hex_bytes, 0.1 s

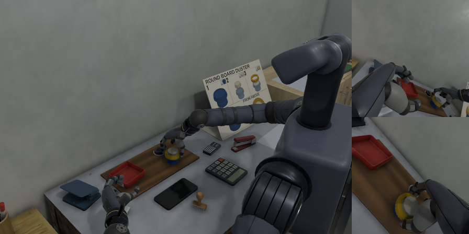R -2 867 1189, 0 100 2, -86 -1 51, 60, tips 13 10 124, 24 85 126, 7 85 125, -10 43 56, -22 42 51. L -145 753 858, 46 22 86, 85 17 -49, 50, tips 15 -15 124, 24 -79 125, 6 -79 125, -10 -41 66, -21 -39 59. Camera 1678, 1 50 86, 100 -1 0

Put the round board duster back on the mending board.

8008008008008008008918008008008008008008008008008008008008008008007E080F75F8107FF8107B9800800800800800800800800800800800800800800800
